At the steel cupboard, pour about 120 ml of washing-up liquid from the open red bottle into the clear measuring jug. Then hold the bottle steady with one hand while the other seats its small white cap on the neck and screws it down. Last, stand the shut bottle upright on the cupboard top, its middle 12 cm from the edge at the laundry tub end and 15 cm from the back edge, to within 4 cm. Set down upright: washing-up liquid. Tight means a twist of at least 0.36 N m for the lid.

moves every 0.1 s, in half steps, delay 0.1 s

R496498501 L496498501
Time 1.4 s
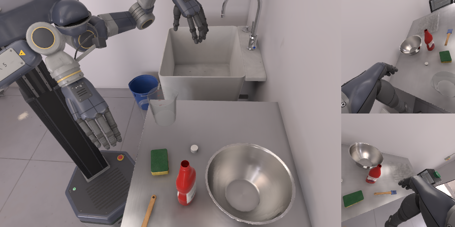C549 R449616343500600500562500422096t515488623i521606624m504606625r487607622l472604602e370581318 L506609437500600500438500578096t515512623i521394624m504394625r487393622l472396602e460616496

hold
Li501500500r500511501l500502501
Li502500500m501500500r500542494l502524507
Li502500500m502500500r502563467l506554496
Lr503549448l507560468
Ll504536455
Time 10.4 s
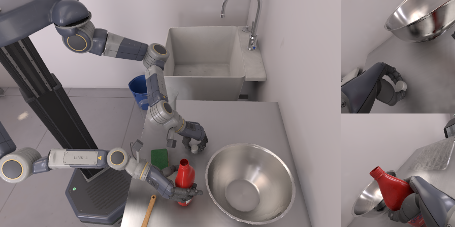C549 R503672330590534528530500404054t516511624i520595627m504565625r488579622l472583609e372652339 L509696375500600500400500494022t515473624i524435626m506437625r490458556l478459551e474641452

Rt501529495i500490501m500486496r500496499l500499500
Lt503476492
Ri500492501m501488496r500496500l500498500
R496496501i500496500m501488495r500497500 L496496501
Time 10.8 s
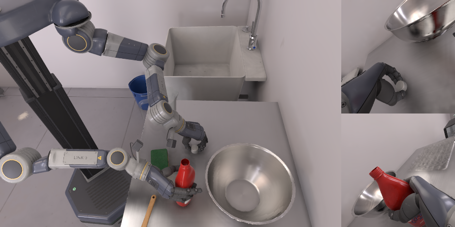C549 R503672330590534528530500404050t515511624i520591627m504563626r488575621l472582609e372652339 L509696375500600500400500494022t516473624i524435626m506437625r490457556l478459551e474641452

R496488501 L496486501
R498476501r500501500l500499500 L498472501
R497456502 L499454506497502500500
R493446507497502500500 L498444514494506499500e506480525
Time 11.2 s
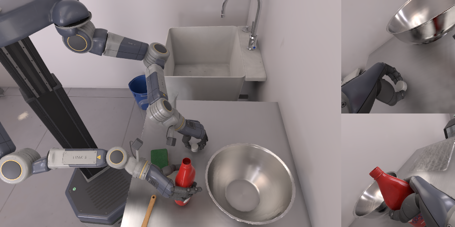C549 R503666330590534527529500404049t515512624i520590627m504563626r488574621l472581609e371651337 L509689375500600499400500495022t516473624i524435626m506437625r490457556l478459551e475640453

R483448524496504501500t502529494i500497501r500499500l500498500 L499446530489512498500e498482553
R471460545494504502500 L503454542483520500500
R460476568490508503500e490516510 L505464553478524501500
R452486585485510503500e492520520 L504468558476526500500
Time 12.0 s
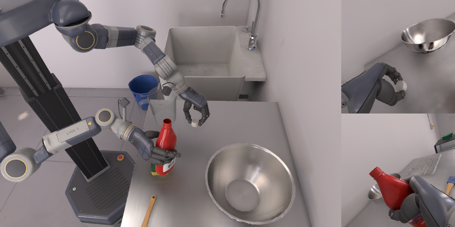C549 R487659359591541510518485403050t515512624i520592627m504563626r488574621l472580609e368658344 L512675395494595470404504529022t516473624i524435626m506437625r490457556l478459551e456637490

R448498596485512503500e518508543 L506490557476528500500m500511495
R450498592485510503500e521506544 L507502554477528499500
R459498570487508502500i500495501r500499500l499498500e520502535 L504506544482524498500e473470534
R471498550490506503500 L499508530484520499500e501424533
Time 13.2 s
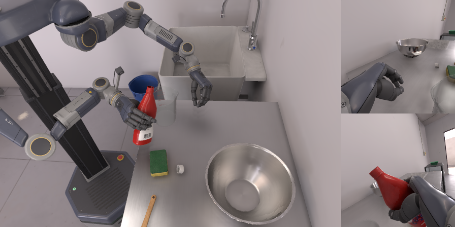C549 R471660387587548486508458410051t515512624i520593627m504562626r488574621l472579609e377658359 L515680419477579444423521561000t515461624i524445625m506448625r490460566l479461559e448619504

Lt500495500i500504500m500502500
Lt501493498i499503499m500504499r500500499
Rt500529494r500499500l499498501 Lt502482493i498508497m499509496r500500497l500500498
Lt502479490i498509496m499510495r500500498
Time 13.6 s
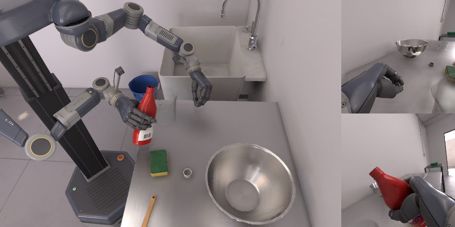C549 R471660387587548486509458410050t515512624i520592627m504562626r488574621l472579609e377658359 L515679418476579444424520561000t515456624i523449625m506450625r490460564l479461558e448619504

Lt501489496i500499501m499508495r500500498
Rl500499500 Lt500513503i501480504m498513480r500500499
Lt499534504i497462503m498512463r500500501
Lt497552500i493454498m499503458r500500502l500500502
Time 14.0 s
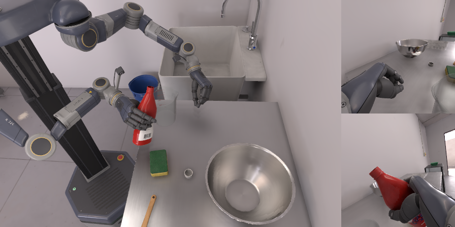C549 R471660387587548486509458410050t515512624i520592627m504562626r488573621l472579609e377658359 L515679418476579444423520561022t515478628i523418629m504464594r490460564l479461557e448619504

Lt500541497i493468495m501494474
Lt500524495i494484495m502496490r500500502
Lm501498497
Lt500504499m501498497
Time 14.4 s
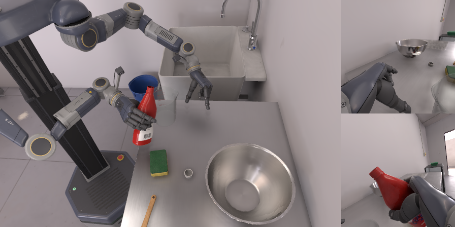C549 R471660387587548486509458410050t515512624i520592627m504562626r488573621l472579609e377658359 L515679418476579444423520561067t515510623i516399625m506458577r490460566l479461559e448619504

hold
hold
hold
R492504503496504501500t501533493i500493501r500501500l501499500 L500502507498502504500t500494501i500506500
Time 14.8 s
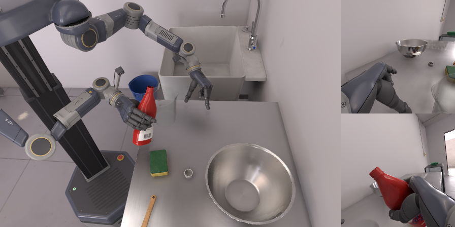C549 R471660387587548486509458410050t515512624i520592627m504562626r488573621l472579609e377658359 L515679418476579444423520561069t515512623i515399625m506456574r490460566l479461559e448619504

R486512505490508503500t501536491i500491501m501489495l501498500 L507508517499502508500t500489501i500511500e506518491
R481520511482510503500t501537491l500498500 L515514528496504515500t500486501i500511500e513530484
R478524513475514503500r500499500 L519520538495506521500t500487500i500511500e522536475
R479516512471512508500r500498500 L522524545493508525500t500488500i500512500e531542464
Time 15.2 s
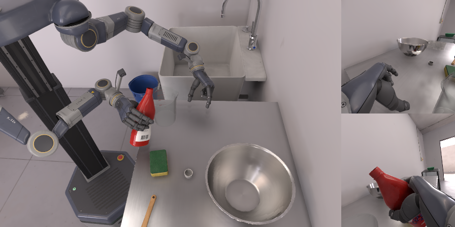C549 R467665389584546471502445417049t515512624i520591627m504562626r488574621l472579609e378658363 L519683425464573443424512564045t515495624i515414626m506456574r490460566l479461559e450625501

R487502509469508512500l500498500 L524528547494510526500t500487500i500511500e539542451
R493492507470504516500r500501500 L522528545494508526500t500495500i500503500e546538443
R497484507471502518500r500503500l500498500 L519524541496506525500t501483498i501514498m500500498r500499498l500500498e550526440
R502482506471500518500 L514518530498506518500t500497500i500501500m500501500r499500500l500501500e546516443
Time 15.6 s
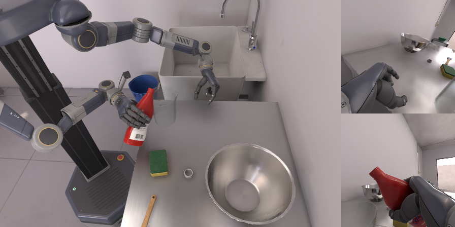C549 R466664390578548459506430429049t515512624i520591627m504562625r488574621l472579609e381656366 L523689434449563442426502567028t516484624i516424625m506456574r490460566l478461559e459633490

R500482507473500517500m500489496r500499500 L507510520498504511500t500498500i500503500l500500501
R499482506479500512500r500496500 L501502512t499504501i499495501m500500501r500500501
R499486506487500509500 L496498505
R498492504493500505500i501493501r500502500 Lt500502500
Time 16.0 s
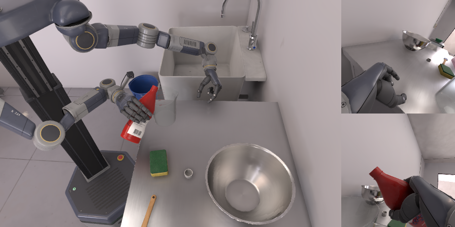C549 R467661391573548451513420441049t515512624i520591627m504562626r488572621l472578609e383653366 L524690437445560442427499568028t515483625i515424626m506456574r490460566l478461560e463634485

hold
hold
Rr500498500
R496498501498498501500
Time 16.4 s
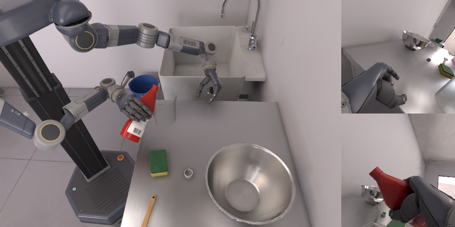C549 R467661391573548451513420442049t515512624i521591627m504562626r488574621l472578609e383653366 L525690437445560442427499568029t515484624i515423626m506456574r490460566l478461560e463634485

R494496499495498503500
R494494499492498506500r500503500
R495492496484496509500
R494492495478496511500
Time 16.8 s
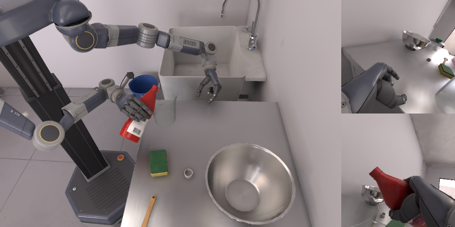C549 R467660390572547450518417448049t515512624i521591627m504562626r488575621l472578609e383653364 L525690437445560442427499568029t515484624i515423626m506456574r490460566l478461560e463634485

R494494495476496515500i500494501r500496500
R495492496474498516500
R495488496476500515500
R495488496478500513500r500503500
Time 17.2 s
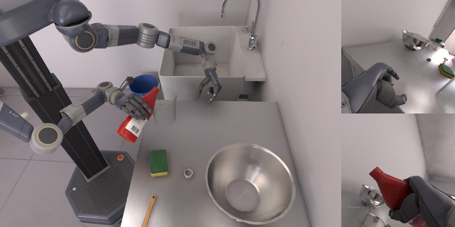C549 R466659389568545441529411465049t515512624i520592627m504562626r488571621l472578609e383652361 L525690437445560442427499568029t515484624i515423626m506456574r490460566l478461560e463634485

R494490499484500512500t503540489i500483499m501486495r500496499l501497500
R496492501489500508500
hold
Rt502543487i500489499m500483494r500497500l500497500
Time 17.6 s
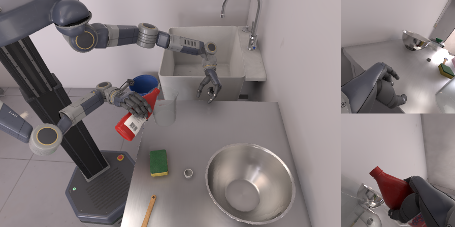C549 R466658388566543438533410472044t517512625i520581626m504561626r488568620l473576609e383651360 L525690437445560442427499568029t515484624i515423626m506456574r490460566l478461560e463634485

R496496501t502545487i500489499m500482494
hold
Rt502547486i500490499m502481493r500498500l500498500
hold
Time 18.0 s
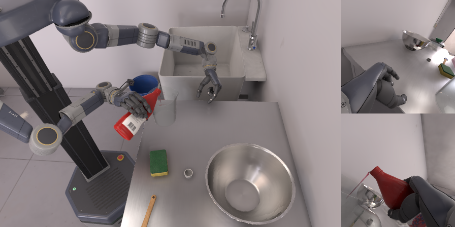C549 R466658388566543438533410472041t518511625i520576625m503558627r488566620l473573609e383651360 L525690437445560442427499568029t515484624i515423626m506456574r490460566l478461560e463634485

Rt501549485i501491499m502481493r500498500l500498500
hold
R496496501498500501500t501550484i500492499m502480492r500498500l500498500
R496494501493496507500t501537486i500492499m503484493r500498500e506490491
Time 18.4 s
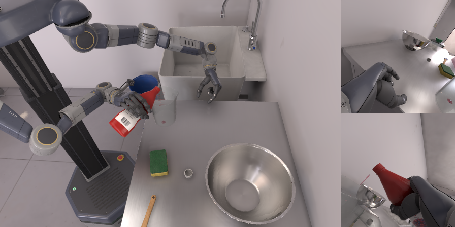C549 R466658388566543438534410473021t519526623i520571624m504553627r488563620l473571609e383651360 L525690437445560442427499568029t515484624i515423626m506456574r490460566l478461560e463634485

R497492500488492514500
R496492498491494511500i500493499m502483492r500498500l500498500
Rt501538485
hold
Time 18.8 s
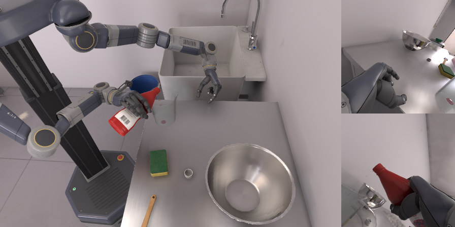C549 R466657388565544438540411479020t518526624i520569624m503552627r487561621l473569609e384650357 L525690437445560442427499568029t515484624i515423626m506456574r490460566l478461560e463634485

Ri500494499r500498500l500498500
hold
R497498500
Rr500498500l500499500
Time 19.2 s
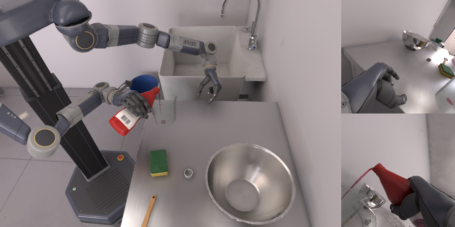C549 R466657388565544438540411479020t518526624i520568624m503553628r487560621l473568609e384650357 L525690437445560442427499568029t515484624i515423626m506456574r490460566l478461560e463634485

hold
hold
Rr500498499l500499500
hold
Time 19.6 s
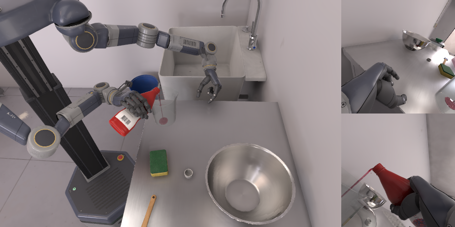C549 R466657388565544438540411479020t518526624i520568624m503553628r487558620l473567609e384650357 L525690437445560442427499568029t515484624i515423626m506456574r490460566l478461560e463634485

hold
hold
hold
R497490502492500506500
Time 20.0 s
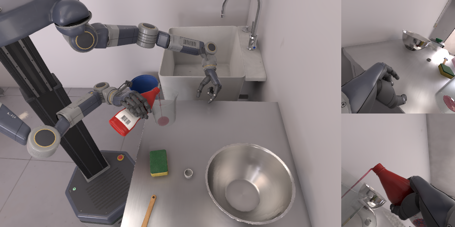C549 R466657388565544438540411479020t518526624i520568624m503553628r487557620l473566609e384650357 L525690437445560442427499568029t515484624i515423626m506456574r490460566l478461560e463634485

R497486502485500510500
R497488502489500508500
hold
hold
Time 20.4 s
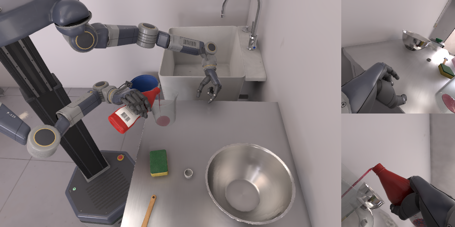C549 R466655388563542435544411485020t518526624i520568624m503553628r487557620l473566609e384648356 L525690437445560442427499568029t515484624i515423626m506456574r490460566l478461560e463634485

hold
hold
hold
hold
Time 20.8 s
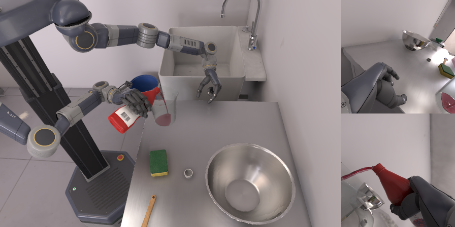C549 R466655388563542435544411485020t518526624i520568624m503553628r487557620l473566609e384648356 L525690437445560442427499568029t515484624i515423626m506456574r490460566l478461560e463634485

hold
hold
hold
hold
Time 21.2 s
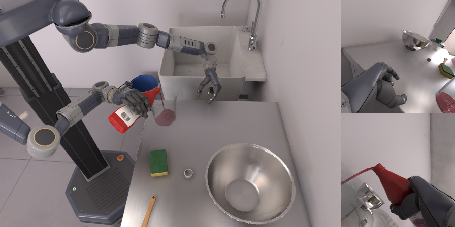C549 R466655388563542435544411485020t518526624i520568624m503553628r487557620l473566609e384648356 L525690437445560442427499568029t515484624i515423626m506456574r490460566l478461560e463634485

hold
hold
hold
hold
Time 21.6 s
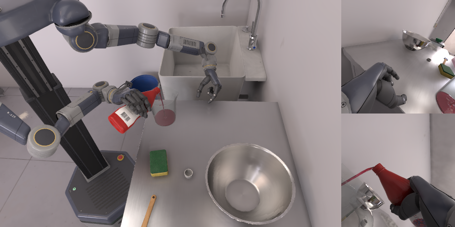C549 R466655388563542435544411485020t518526624i520568624m503553628r487557620l473566609e384648356 L525690437445560442427499568029t515484624i515423626m506456574r490460566l478461560e463634485

hold
R497498500497500502500
hold
R496498501497500502500
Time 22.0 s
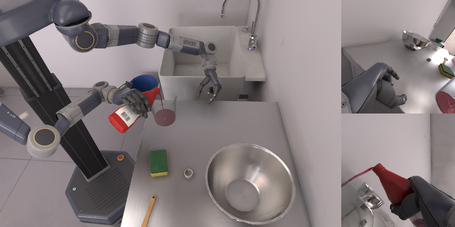C549 R466655388563542434545412487020t518526624i520568624m503553628r487557620l473566609e384648356 L525690437445560442427499568029t515484624i515423626m506456574r490460566l478461560e463634485

R496498501498500501500
hold
hold
hold
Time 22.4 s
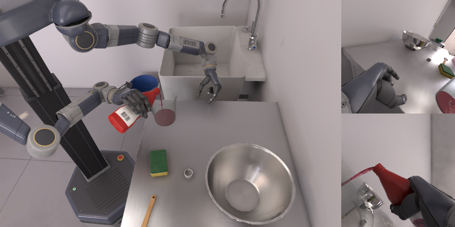C549 R466655388563541434545412487020t518526624i520568624m503553628r487557620l473566609e384648356 L525690437445560442427499568029t515484624i515423626m506456574r490460566l478461560e463634485

hold
hold
hold
hold
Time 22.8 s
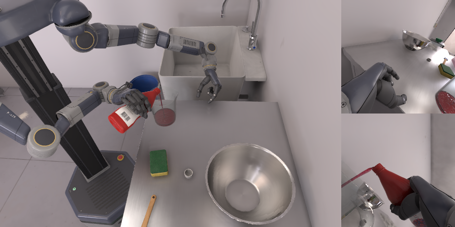C549 R466655388563541434545412487020t518526624i520568624m503553628r487557620l473566609e384648356 L525690437445560442427499568029t515484624i515423626m506456574r490460566l478461560e463634485

hold
hold
R496496501502500499500
R496496501503500498500
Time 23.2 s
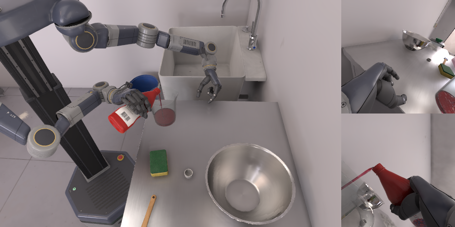C549 R466655388563542434545412487020t518526624i520568624m503553628r487557620l473566609e384648356 L525690437445560442427499568029t515484624i515423626m506456574r490460566l478461560e463634485

hold
hold
hold
R497500500508500497500
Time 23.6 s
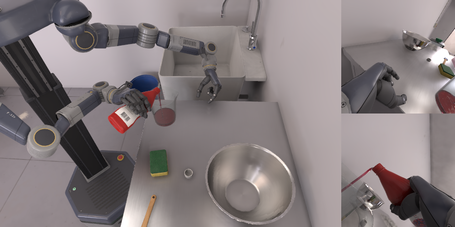C549 R466655388563542435544411486020t518526624i520568624m503553628r487557620l473566609e384649356 L525690437445560442427499568029t515484624i515423626m506456574r490460566l478461560e463634485

R497506500514500492500
R496512501522500487500
R496514501529500482500
R497510502531500481500
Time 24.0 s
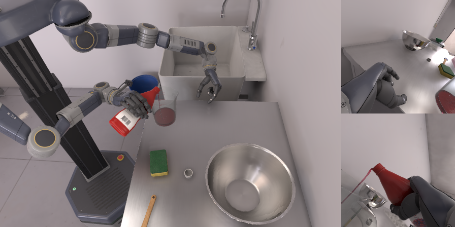C549 R466659388568546443534411469020t518526624i520568624m503553628r487557620l473566609e382651358 L525690437445560442427499568029t515484624i515423626m506456574r490460566l478461560e463634485

R498502504531500481500
R499498506531500481500e501502512
R500496503531500481500
R497500500532500482500
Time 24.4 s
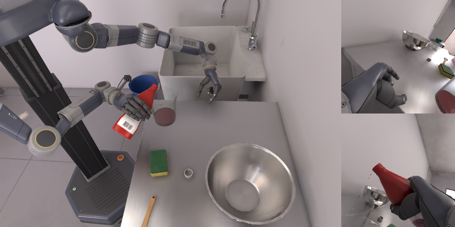C549 R467659389575547453522416450020t518526624i520568624m503553628r487557620l473566609e382653360 L525690437445560442427499568029t515484624i515423626m506456574r490460566l478461560e463634485

R494510499530500484500
R493514497529500482500
R494516495529500482500
R494514495531500481500
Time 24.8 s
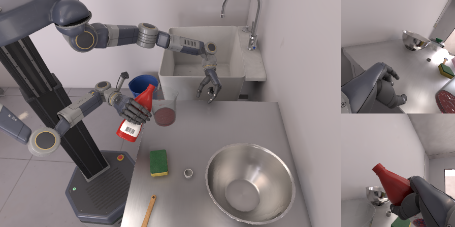C549 R467662389581546465511428432020t518526624i520568624m503553628r487557620l473566609e379656361 L525690437445560442427499568029t515484624i515423626m506456574r490460566l478461560e463634484

R494510495532500482500
R494504487530498484500
R494498475528494485500e480510475
R495490452527486490500e465512447
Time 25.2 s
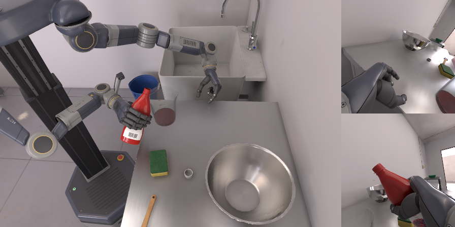C549 R467663387588541477504445417020t518526624i520568624m503553628r487557620l473566609e374660358 L525690437445560442427499568029t515484624i515423626m506456574r490460566l478461560e463634484

R495482430527480493500e442516428
R495476420527476493500e428516426 L494496499
R494474419524476493500e424512431
R494480419524476493500e423506439
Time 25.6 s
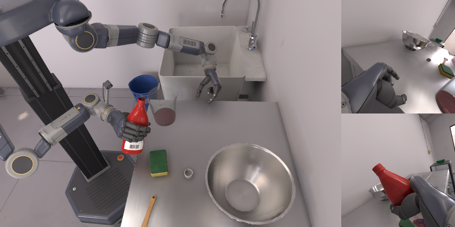C549 R466659371592539501516463409020t518526624i520568624m503553628r487557620l473566609e359663343 L524690436445560442427499568029t515484624i515423626m506456574r490460566l478461560e463634485

R497486419525476494500e423500447
R497494419527476493500e425496453
R495502417526476492500e430492456
R495506417524476493500e438486458
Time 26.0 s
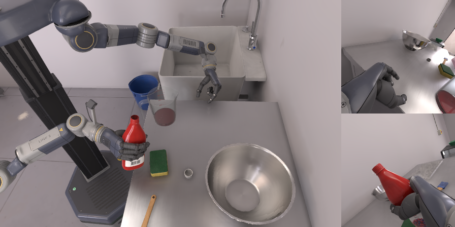C549 R467658354592530525532480407020t518526624i520568624m503553628r487558620l473566609e342663332 L524690437445560442427499568029t515484624i515423626m506456574r490460566l478461560e463634485

R497506419525476494500e448486468
R497504436521480495500e465492481
R496502456514486495500e480490485
R497498478
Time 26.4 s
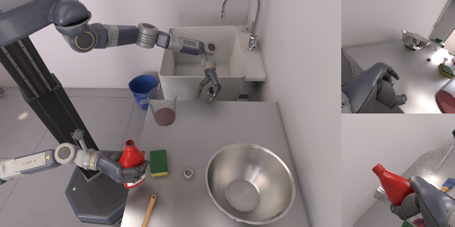C549 R466659340588521542545493411020t518526624i520568624m503553628r487558620l473566609e334661328 L524690437445560442427499568029t515484624i515423626m506456574r490460566l478461560e463634485

R495496493501498502500
R497498502
R498498501500500500500
hold
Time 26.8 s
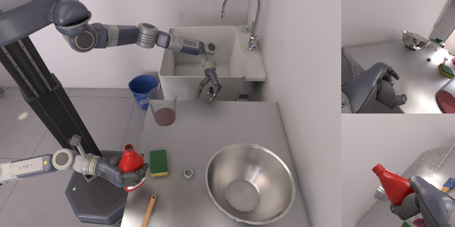C549 R466659339588521544546493411020t518526624i520568624m503553628r487558620l473566609e333660327 L524690437445560442427499568029t515484624i515423626m506456574r490460566l478461560e463634485

hold
hold
hold
hold
